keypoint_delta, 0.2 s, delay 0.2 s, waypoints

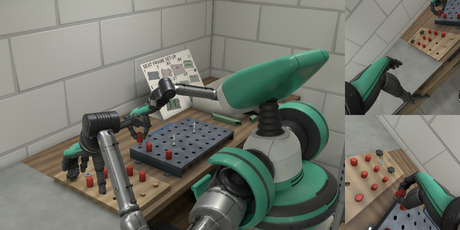R -119 652 1315, 0 100 1, -95 0 30, 16, tips 15 31 124, 24 60 125, 6 63 126, -10 42 56, -22 42 51. L -199 534 832, 0 100 1, 62 0 -78, 96, tips 15 12 123, 21 -106 124, 4 -106 125, -13 -107 122, -28 -104 102. Base. Camera 804, 0 40 92, 100 -1 0

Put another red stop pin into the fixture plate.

R514500590485501502516501500t501513496i499493498m500491496r500500500l501499501 L501500501 B500499500
